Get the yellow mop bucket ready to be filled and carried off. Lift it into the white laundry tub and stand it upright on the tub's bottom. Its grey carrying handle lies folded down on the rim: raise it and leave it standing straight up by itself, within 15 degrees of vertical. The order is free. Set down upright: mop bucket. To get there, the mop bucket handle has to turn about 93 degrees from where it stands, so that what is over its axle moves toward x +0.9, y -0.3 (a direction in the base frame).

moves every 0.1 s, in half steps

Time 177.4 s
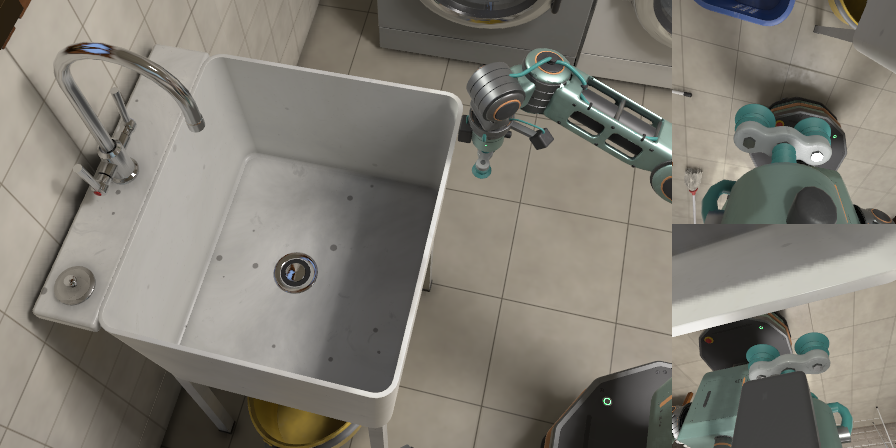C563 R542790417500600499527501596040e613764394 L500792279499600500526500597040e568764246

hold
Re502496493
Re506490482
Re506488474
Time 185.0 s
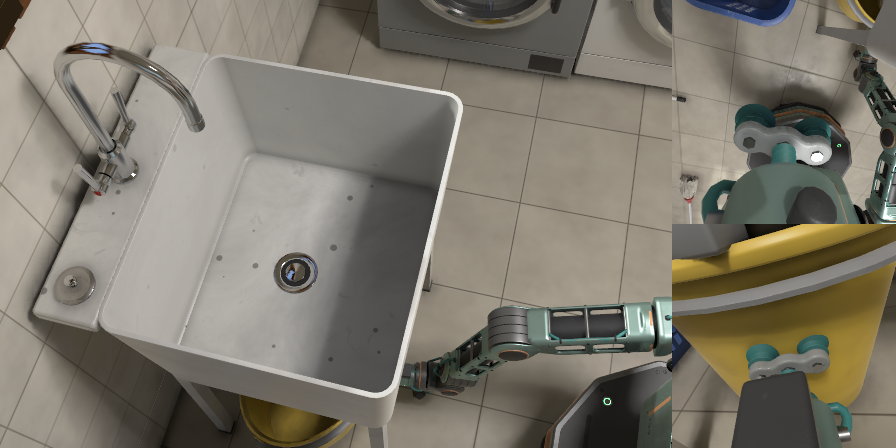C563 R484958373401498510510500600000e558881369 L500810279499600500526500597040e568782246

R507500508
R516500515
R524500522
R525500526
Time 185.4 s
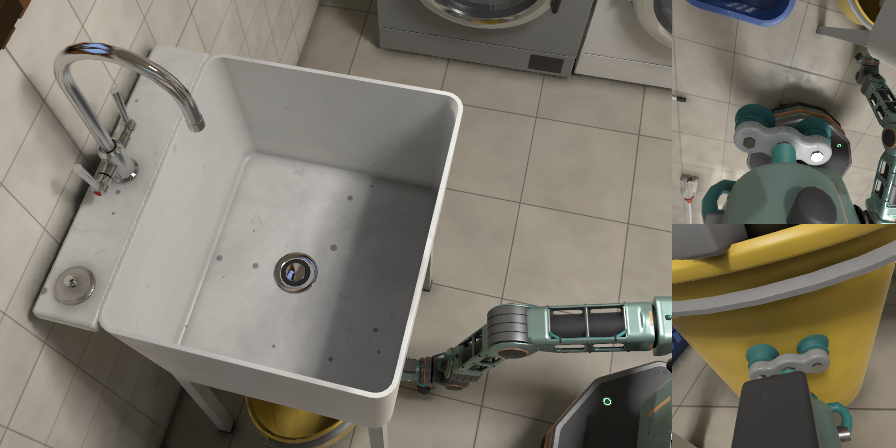C563 R488958376400498509509500600000e558880369 L500810279499600500526500597040e568782246

R522500529
R522500529
R521500527500502497500
R517500520
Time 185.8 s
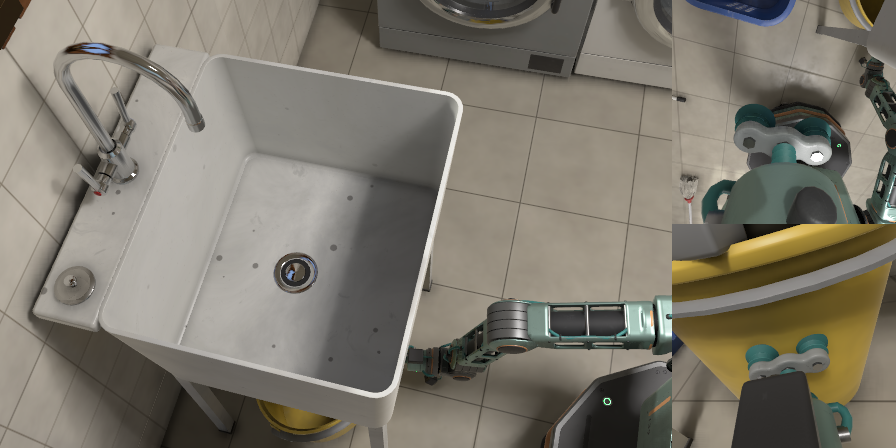C563 R492958382401499510510500599000e558878371 L500810279499600500526500597040e568782246

R512500514
hold
R503500503
hold
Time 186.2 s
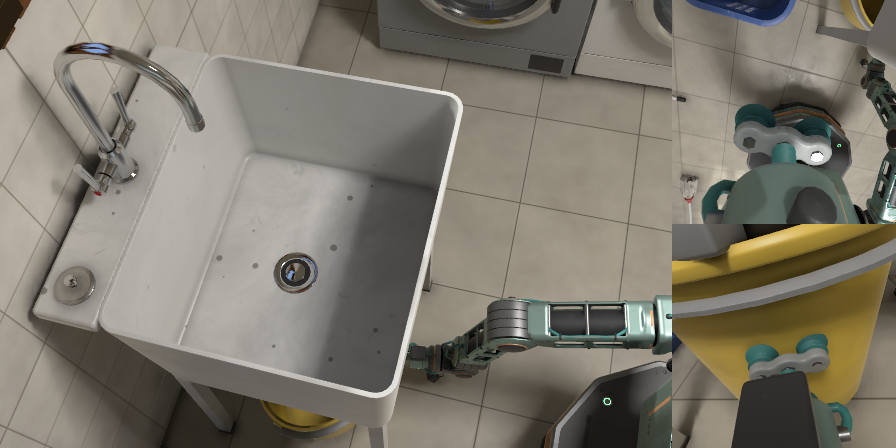C563 R493958383401499510510500599000e558878372 L500810279499600500526500597040e568782246

hold
R505500506
R512500511
R524500519
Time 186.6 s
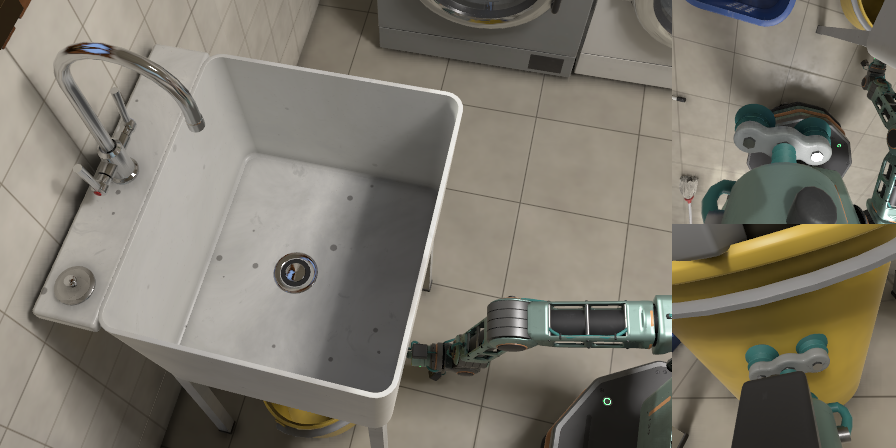C563 R495958385401499510510500599000e558878372 L500810279499600500526500597040e568782246

R535500525
R545500530
R552502529500502500500
R558502527
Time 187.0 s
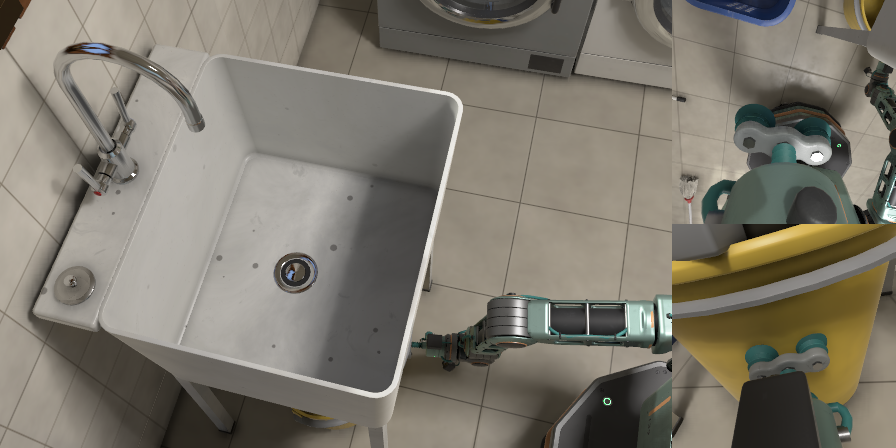C563 R505958391401498511511500599000e558877373 L500810279499600500526500597040e568782246

R561502521502504499500
R563502514
R563502506499502498500
R565502499
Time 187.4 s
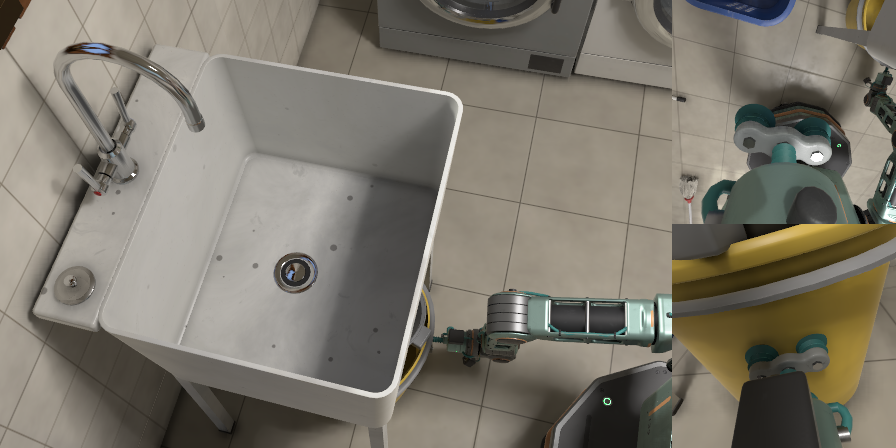C563 R519958393401498514514500599000e558877375 L500810279499600500526500597040e568782246

R564502495499500498500
R563502490
R562502486
R558502484499498498500
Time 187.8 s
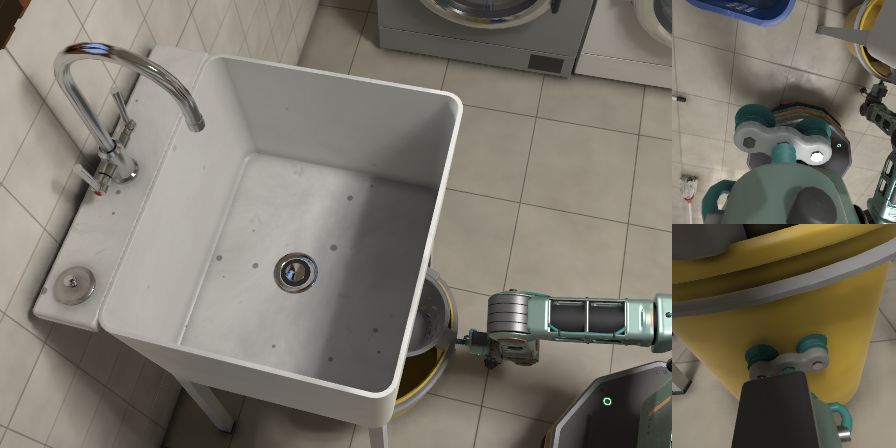C563 R532958391401498515515500599000e559878376 L500810279499600500526500597040e568782246

R548502485
R535502488
R522502492
R512502495
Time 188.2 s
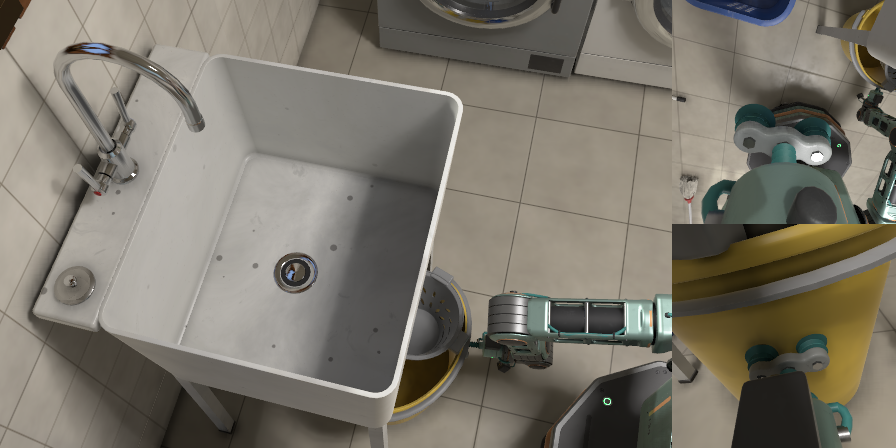C563 R538958390401498515515500599000e559880376 L500810279499600500526500597040e568782246

R505502496500498497530
hold
hold
hold
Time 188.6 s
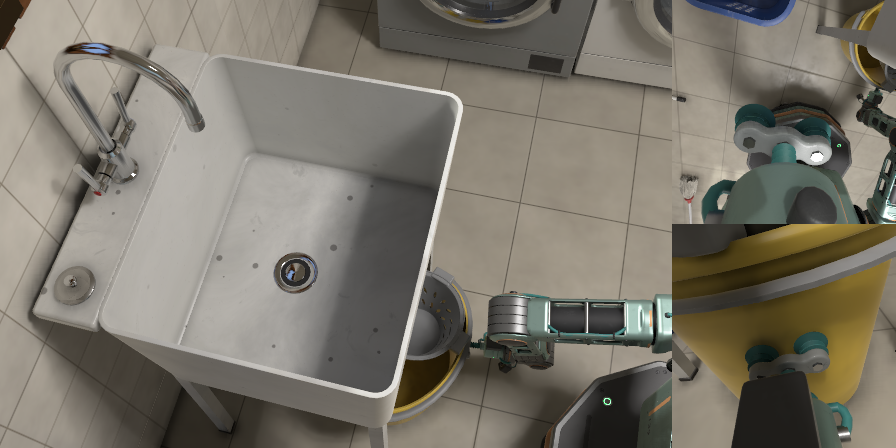C563 R539958389401499515515500599040e559880376 L500810279499600500526500597040e568782246

hold
hold
hold
R503498500499500496500
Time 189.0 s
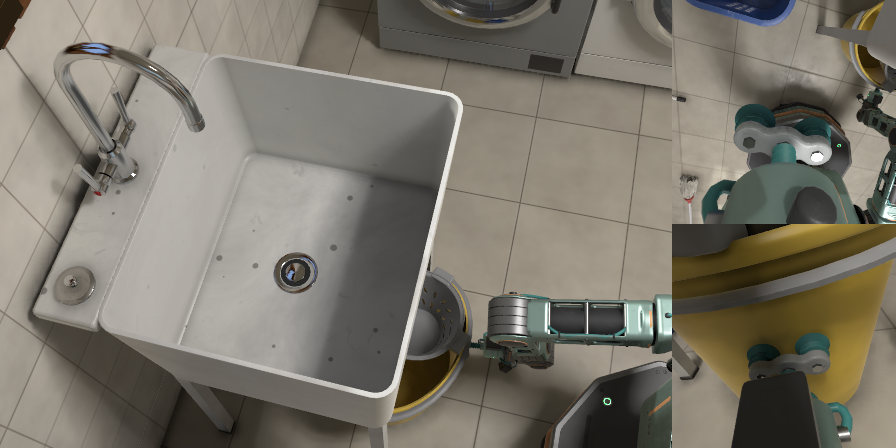C563 R539958389401499514514500599040e559880375 L500810279499600500526500597040e568782246

R506498498498502491500
R513494494497504481500
R519490491496506474500
R526480488494506466500
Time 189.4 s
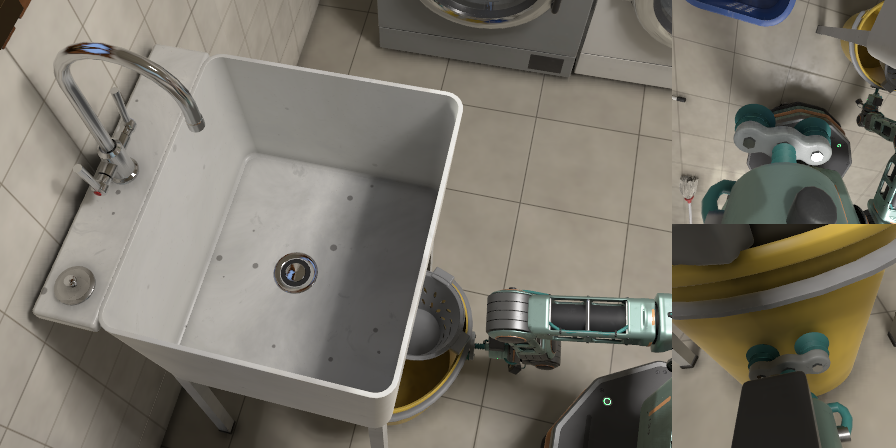C563 R542956388403515517518500598040e558874375 L500810279499600500526500597040e568782246

R534470484492508457500
R535460480494508450500
R534456478497504450500
R524462482500498460500
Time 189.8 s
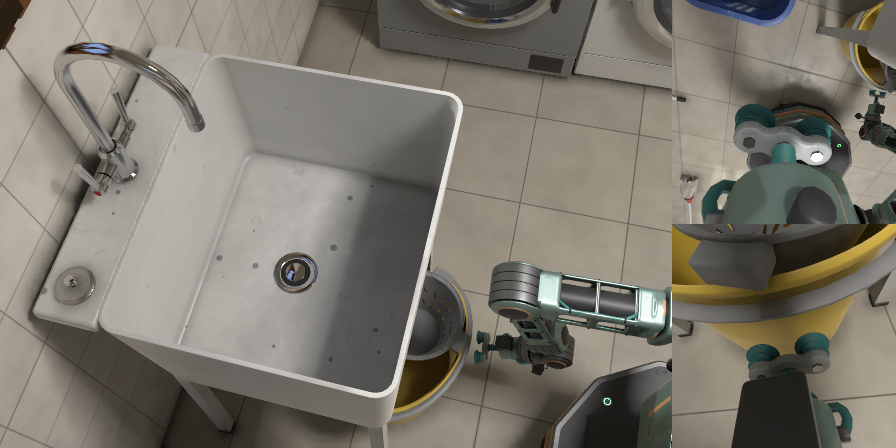C563 R550948383414548520521497598040e558852380 L500810279499600500526500597040e568782246

R512470487502494472500
R508478491504492478500
R511482491504492478500e542460601
R509484487503492479500e572486660
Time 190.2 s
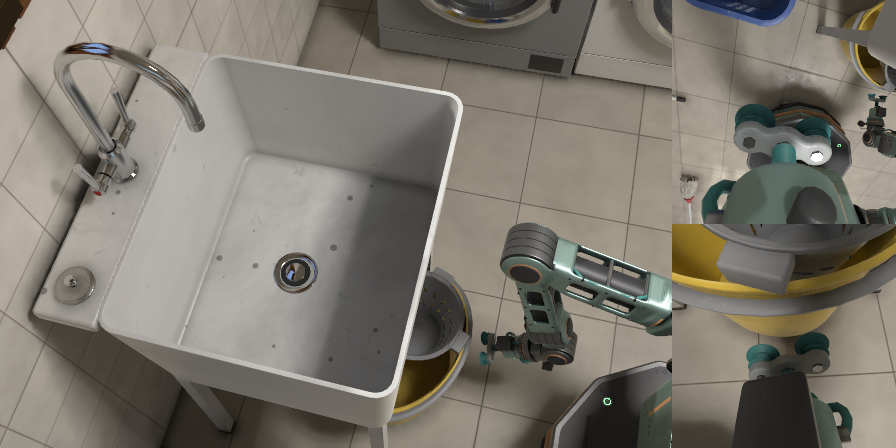C563 R552943380423561517515492599040e564839394 L500810279499600501526500597040e568782246

R505486485501492480500e573514643
R499480493505492485500e554524593
R497474500505494488500e528504545
R500478500505494488500e509484508
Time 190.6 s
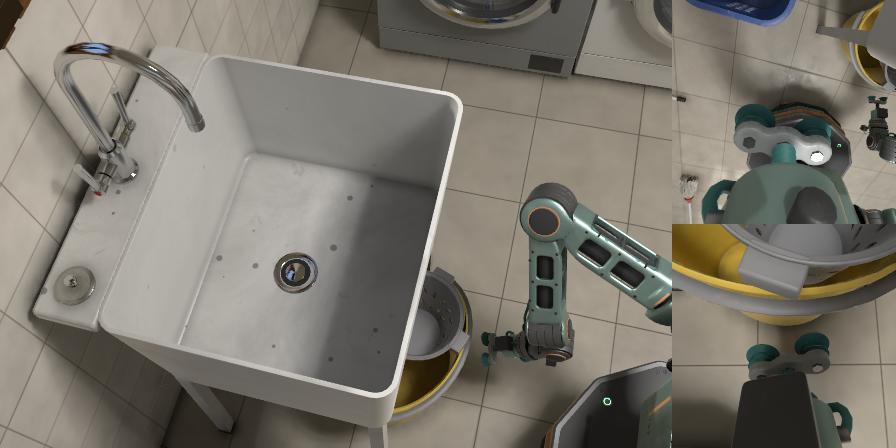C563 R552939378429569513507488599040e576841416 L500810279499600500526500597040e568782246

R502482496507494486500e501472489
R502484493505492485500e500466484
R501478486507486478500e506448482
R500466476512478465500e511430480
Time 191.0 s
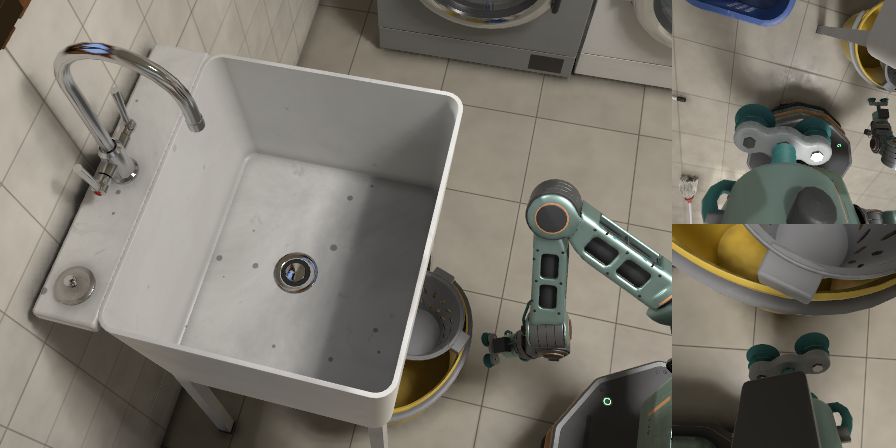C563 R553935376439578511495482598040e577833413 L500810279499600500526500597040e568782246

R497462469514468461500e516430476
R491468463515462463500e512442477
R486476459515458466500
R485478458515456468500
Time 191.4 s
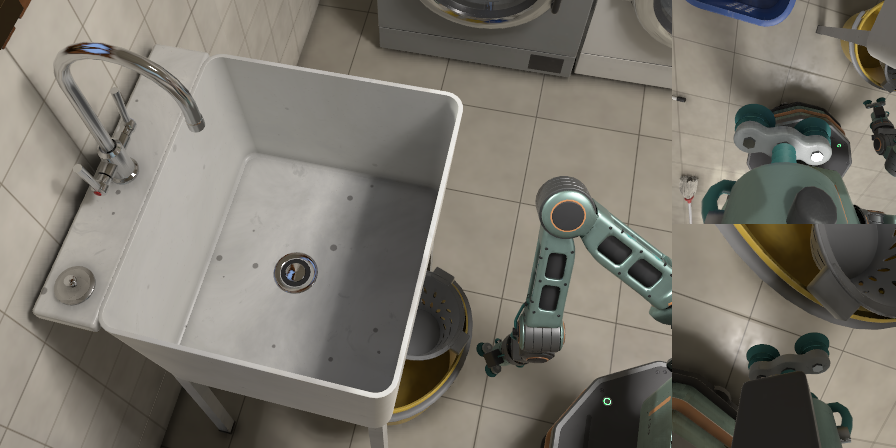C563 R551929368458591507462476589040e579821408 L500810279499600500526500597040e568782246

R483480456515456468500
R483480456515458468500
R483480456515458468500
R486480459515460471500
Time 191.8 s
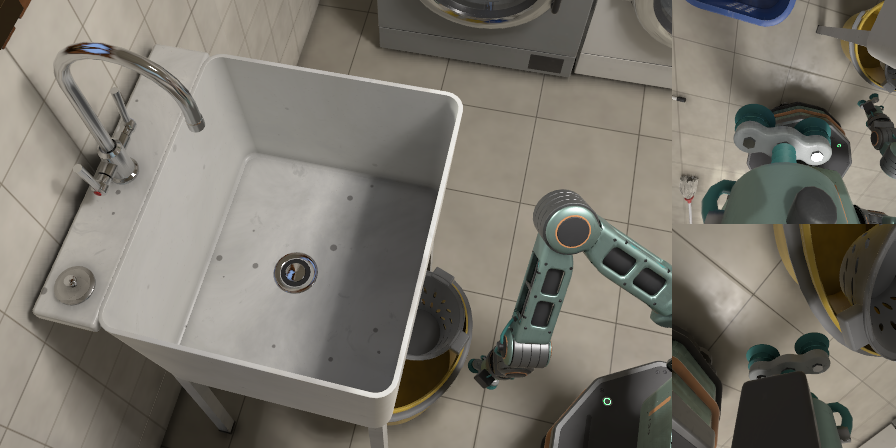C563 R547924359477597508431478569040e576815397 L500810279499600500526500597040e568782246

R490486467510468478500
R492490478507478483500
R495494488503488492500
hold
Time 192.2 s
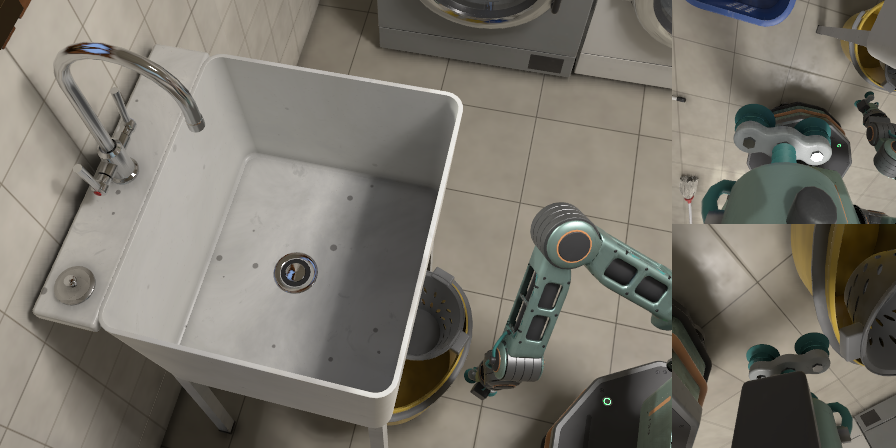C563 R546922355486598510420483557040e575812390 L500810279499600500526500597040e568782246

hold
R503516500500500500500
R503534500
R504552502e476542502
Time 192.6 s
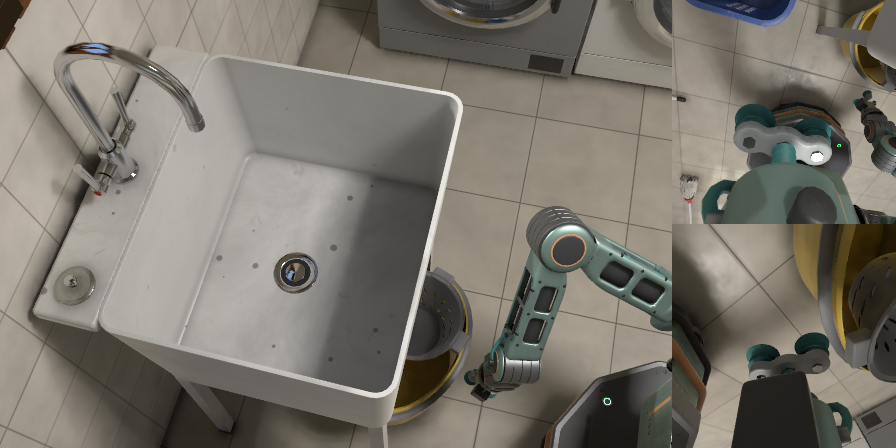C563 R546927355486598510420483557040e573815389 L500810279499600500526500597040e568782246

R508564503500498500500
R507570505
R500566506
R494556508
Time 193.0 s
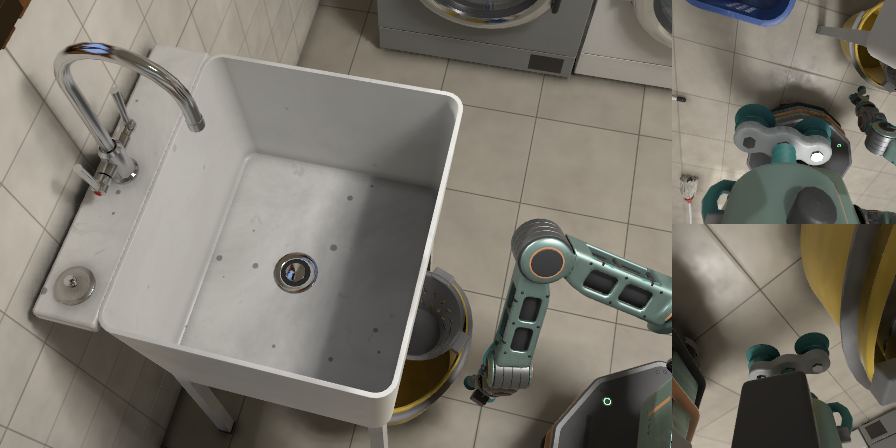C563 R546942356486599510419483557040e567826389 L500810279499600500526500597040e568782246

R488544510
R482528513
R481512514
R484498512
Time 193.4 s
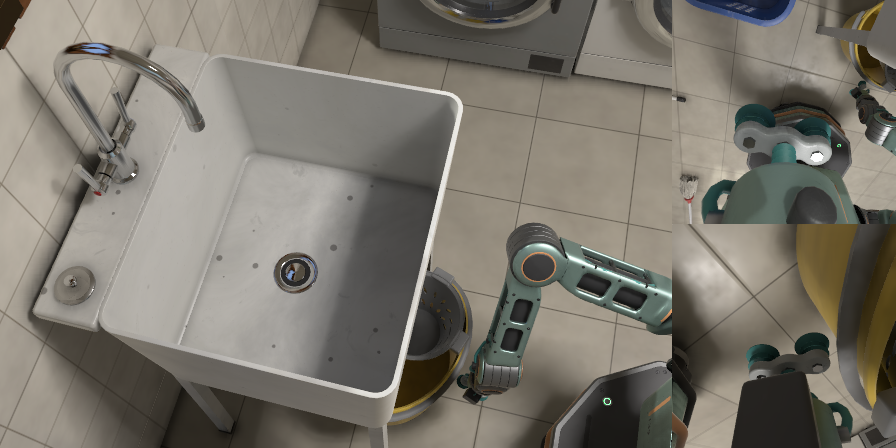C563 R543947358486599510419483557040e565831390 L500810279499600500526500597040e568782246

R487488509
R492480507
R497472503e509482508
R500468500e512478508
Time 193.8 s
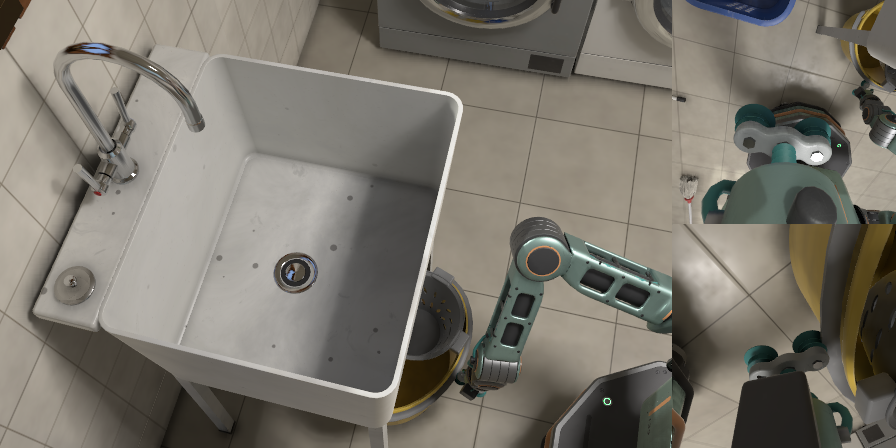C563 R541942359486598510419483557040e567829391 L500810279499600500526500597040e568782246

R497464500e514474507
R496460501
R494458505
R491458508
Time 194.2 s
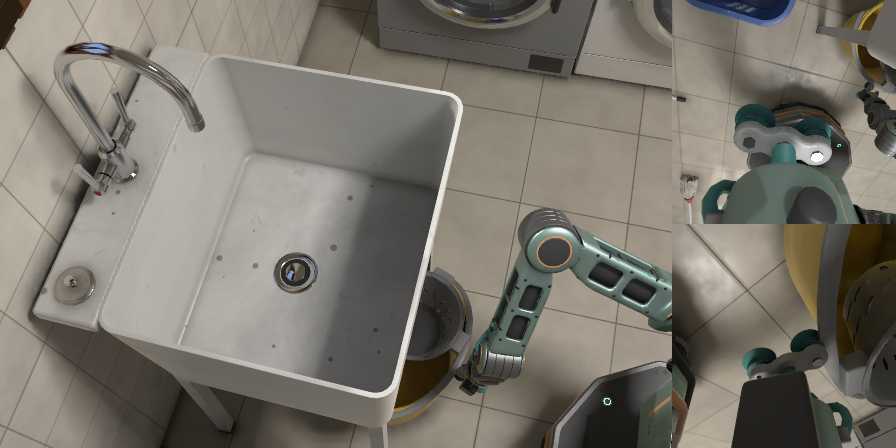C563 R541933360486598510419483556040e570822392 L500810279499600500526500597040e568782246

R487456509
R481454511501500502500
R476454515503500503500
R472458519508500512500
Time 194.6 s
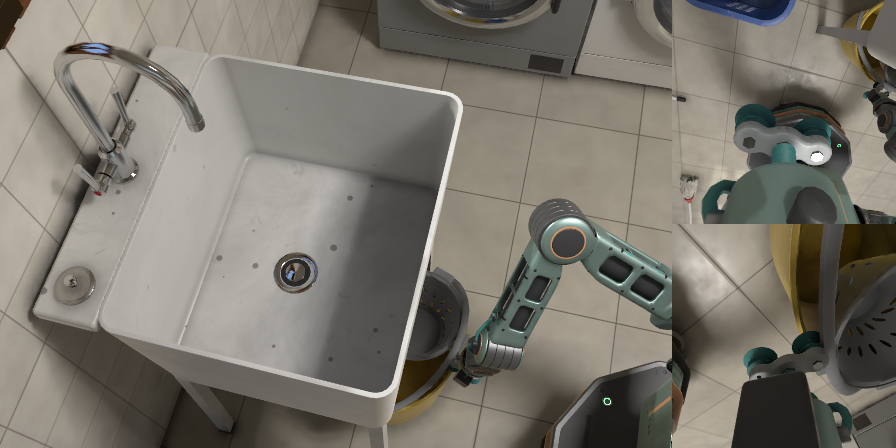C563 R536924363484598511420480556040e574816393 L500810279499600500526500597040e568782246

R467464523513500518500
R463474527515500521500
R459484532517500522500
R461496534514500519500e493506492
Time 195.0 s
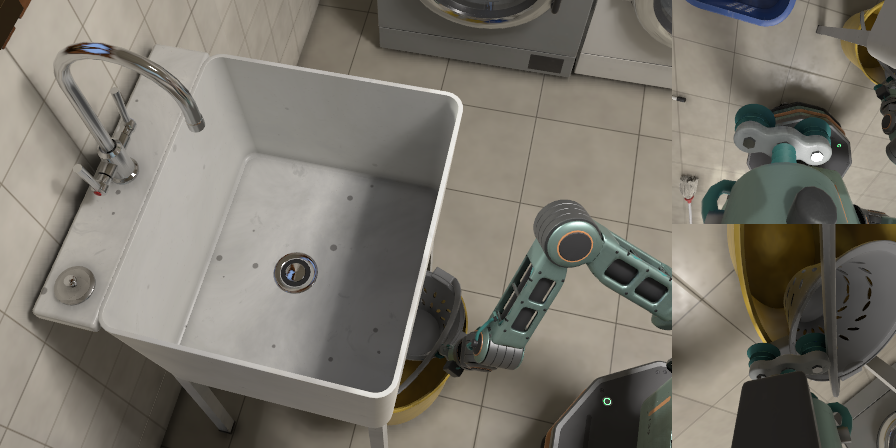C563 R528919369469592522424462553040e575811390 L500810279499600500526500597040e568782246

R461504534512500516500e490514501
R461510534509500513500e489518502
R461508534509500511500e490516501
R461498534509500511500
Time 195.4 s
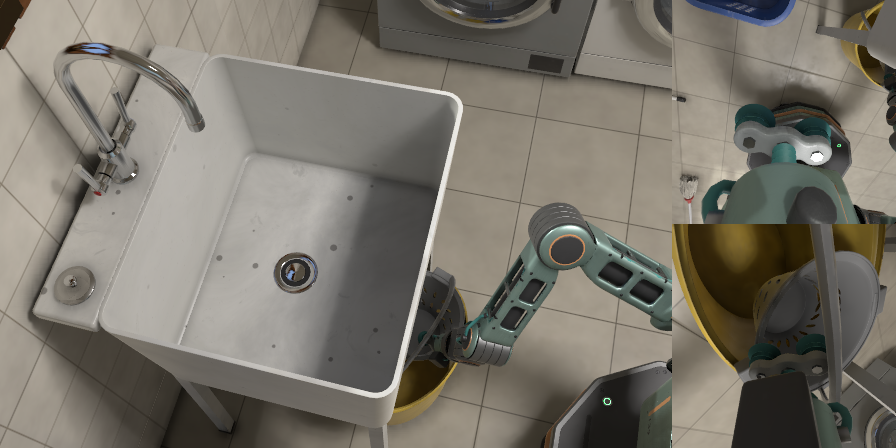C563 R520920376461587528428452550040e573815391 L500810279499600500526500597040e568782246

R461490534508500512500
R461484534509500513500
R461482534512500516500
R462482533514500519500
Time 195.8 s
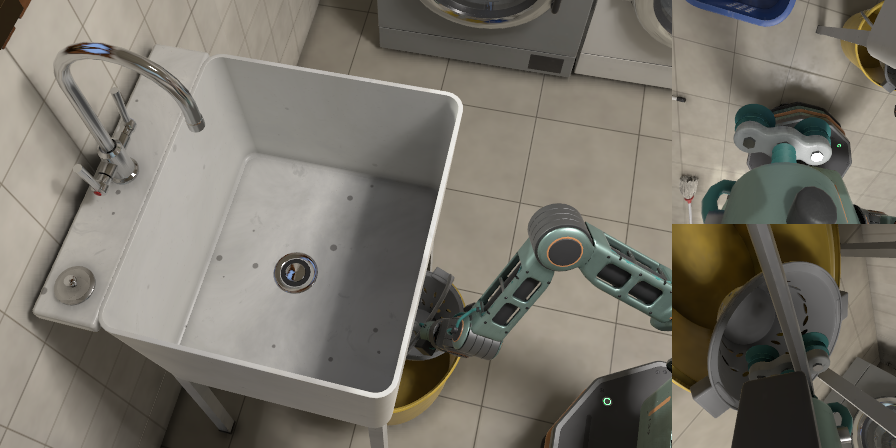C563 R511917384452580534434441546040e573815390 L500810279499600500526500597040e568782246

R462482533515500524500
R464482531518500527500
R468480527521498527500
R474478522518498524500e490510485
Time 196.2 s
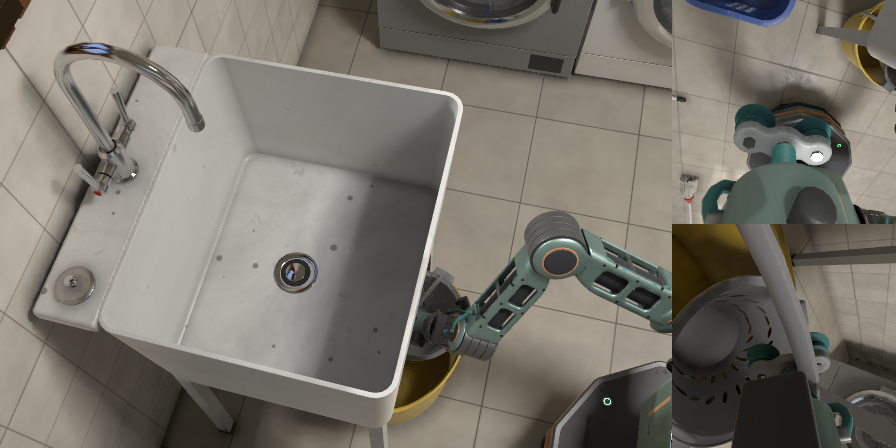C563 R504913390438565544447424537040e571816387 L500810279499600500526500597040e568782246

R482476516515500521500e494506490
R491470508509500513500
R497458503
R500454500
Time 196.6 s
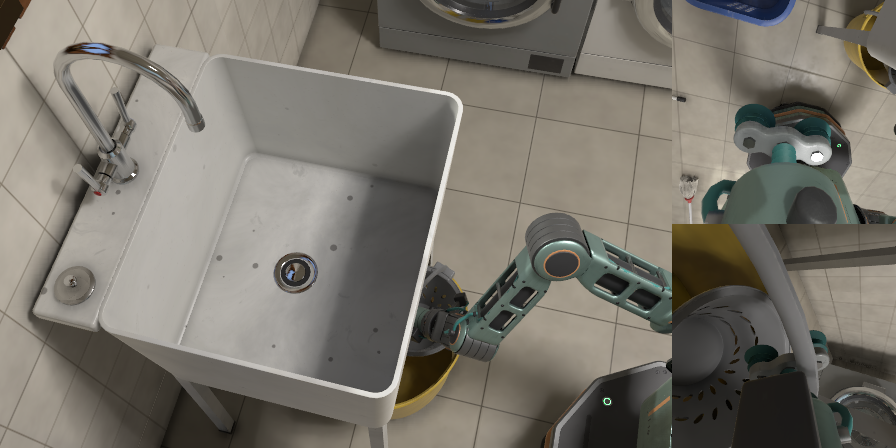C563 R502907392433557547453418533040e571815386 L500810279499600500526500597040e568782246

R502460499
R502474499
hold
hold
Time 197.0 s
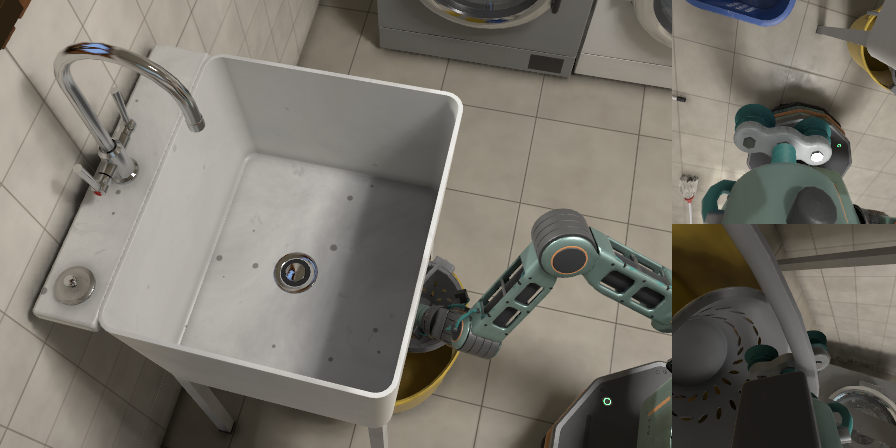C563 R502903392433557547453418533040e574812386 L500810279499600500526500597040e568782246

hold
hold
hold
hold
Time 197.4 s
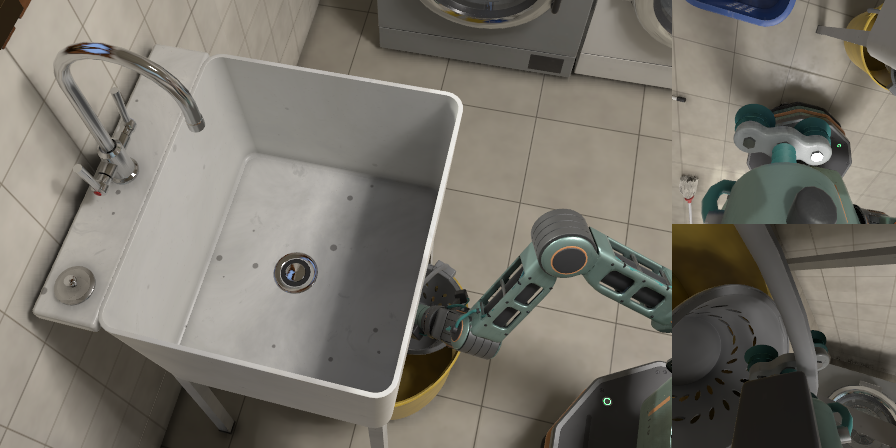C563 R502903392433557547453418533040e574812386 L500810279499600500526500597040e568782246

hold
hold
hold
hold
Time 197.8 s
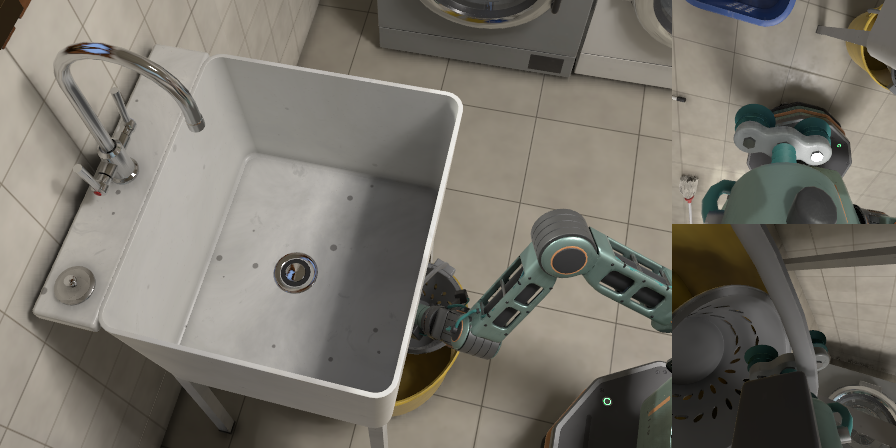C563 R502903392433557547453418533040e574812386 L500810279499600500526500597040e568782246

hold
hold
hold
hold
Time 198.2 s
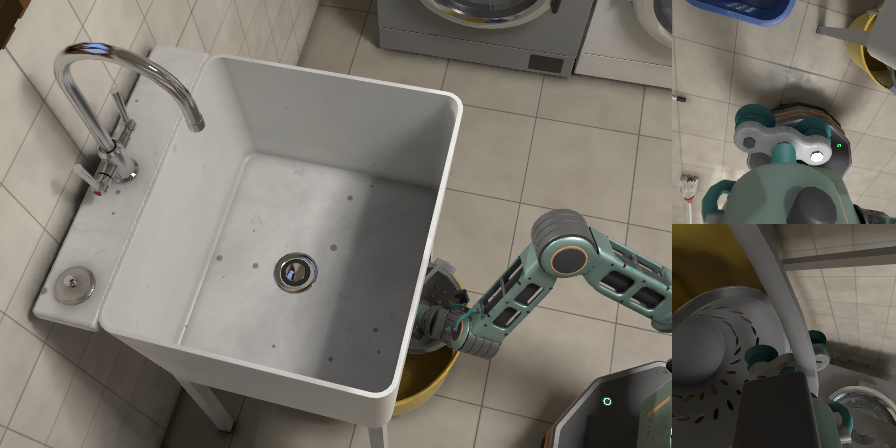C563 R502903392433557547453418533040e574812386 L500810279499600500526500597040e568782246

hold
hold
hold
hold
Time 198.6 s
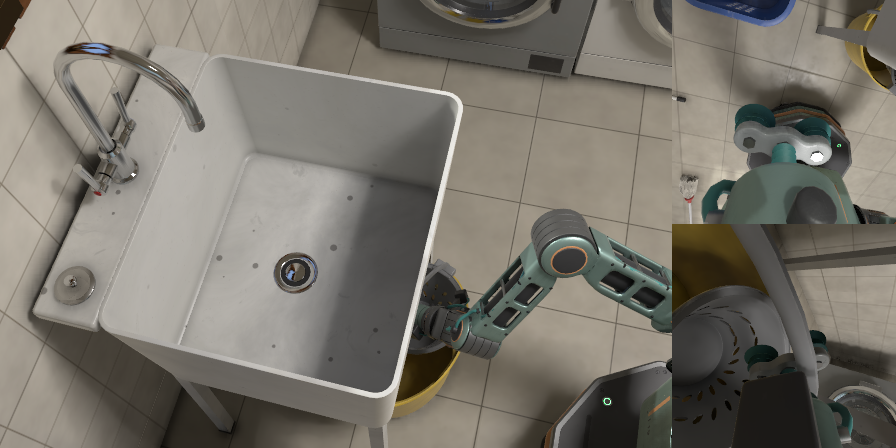C563 R502903392433557547453418533040e574812386 L500810279499600500526500597040e568782246

hold
hold
hold
hold
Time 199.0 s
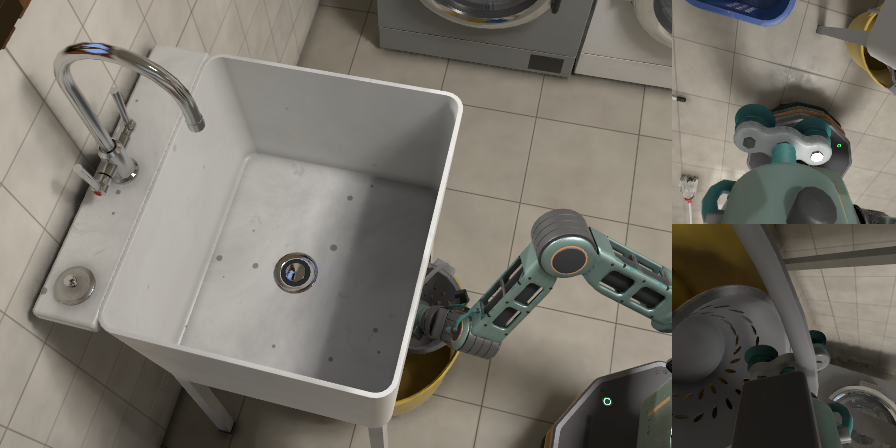C563 R502903392433557547453418533040e574812386 L500810279499600500526500597040e568782246

R503496497
R507496496
R513494494
R519492491
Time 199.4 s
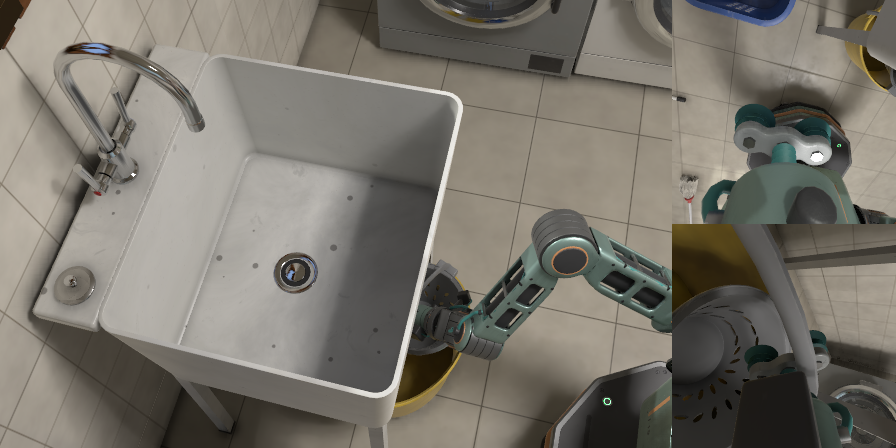C563 R504903391433557547453418533040e574812386 L500810279499600500526500597040e568782246

R525492489
R531490487
R538490483
R544488481
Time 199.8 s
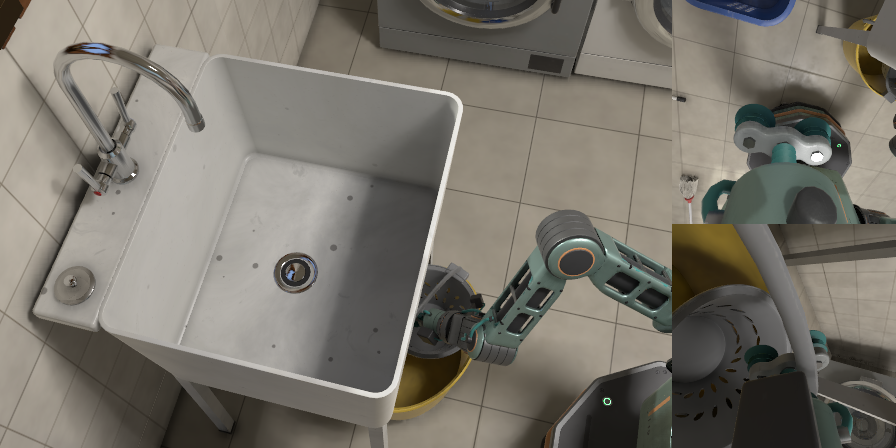C563 R511902388433557547453418533040e575809384 L500810279499600500526500597040e568782246

R550488478499502498500
R556484476496502495500e518474493
R563468472492500488500e538456507
R569446470488498484500e561438519
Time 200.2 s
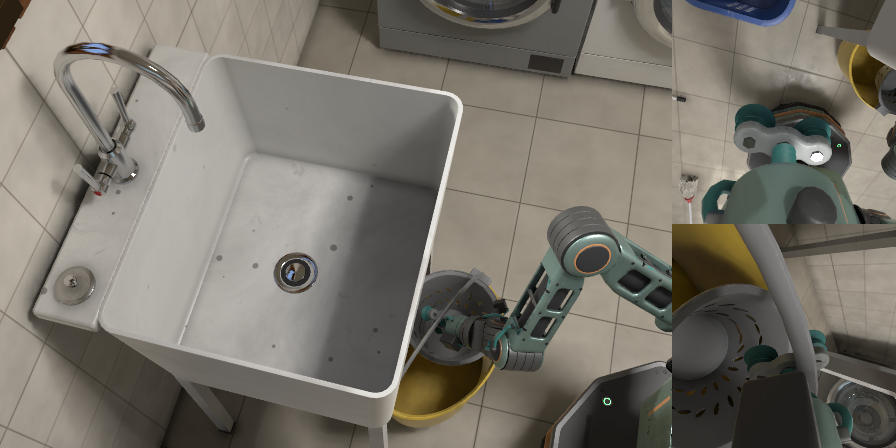C563 R523898382436562545449422536040e579803382 L500810279499600500526500597040e568782246

R566426469488494484500e583428529
R560416472488490484500e596430538
R556414473490488482500e603438543
R557412472490486482500
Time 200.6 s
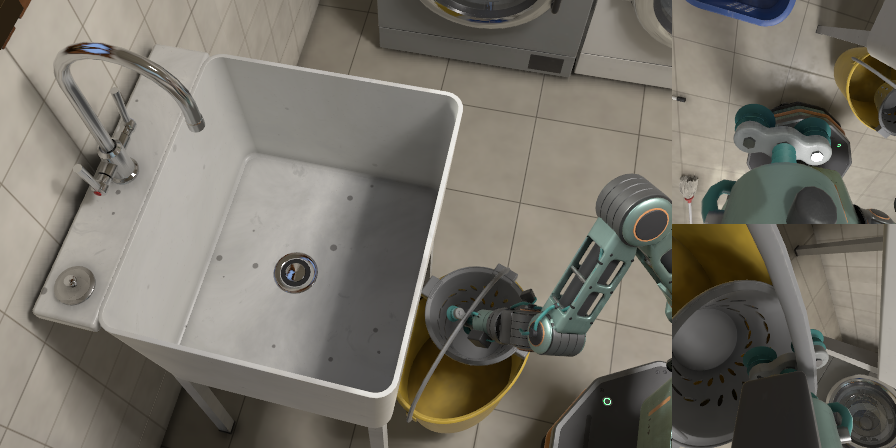C563 R536881377440572535438431537040e598789389 L500810279499600500526500597040e568782246

R560412472491486487500
R559410470495486491500e600470543
R555412471498486494500e579494558
R548414477497488497500e559510565
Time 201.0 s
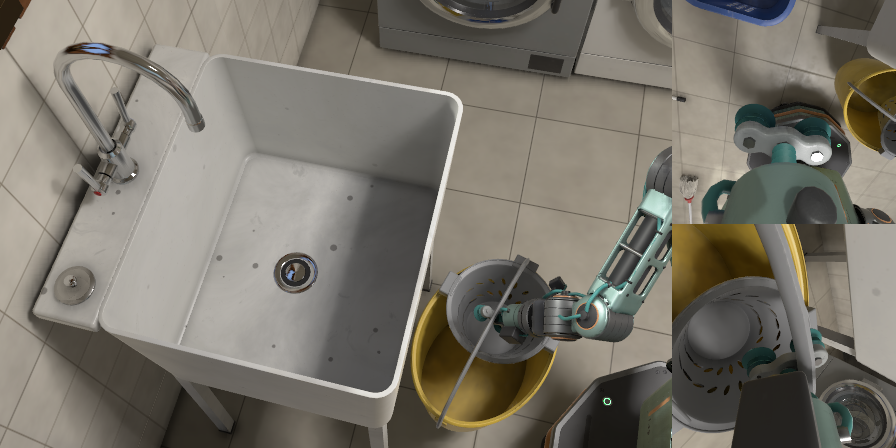C563 R548864371441576527431435531040e618783398 L500810279499600500526500597040e568782246

R541416480497490497500e553508552
R535422483499492498500e553498528
R528442486
R524462488499498498500
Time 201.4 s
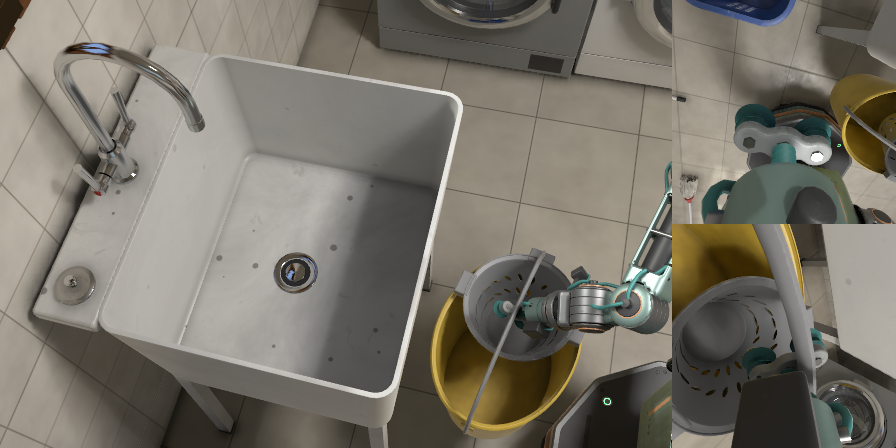C563 R555851368440576524429435528040e628783405 L500810279499600500526500597040e568782246

R516478491
R512486495
hold
R503496497
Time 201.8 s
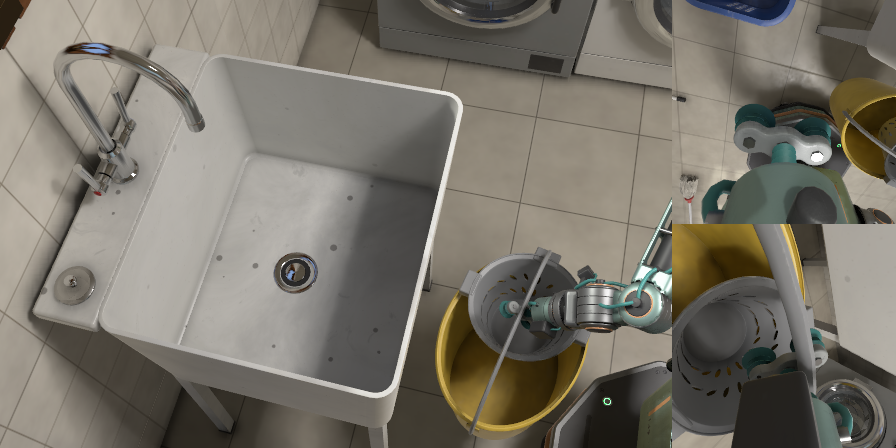C563 R557849367440577524429436528040e631782405 L500810279499600500526500597040e568782246

hold
hold
hold
hold
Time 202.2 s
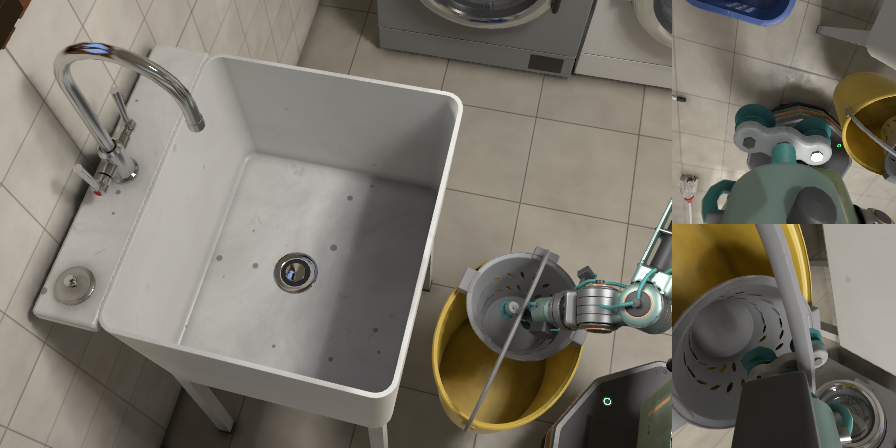C563 R557849367440577524429436528040e631782404 L500810279499600500526500597040e568782246

hold
hold
hold
hold
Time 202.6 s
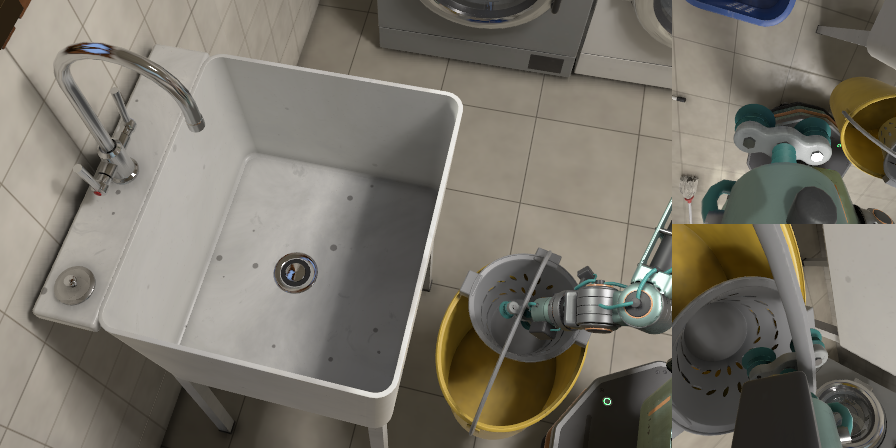C563 R557849367440577524429436528040e631782404 L500810279499600500526500597040e568782246

hold
hold
hold
hold
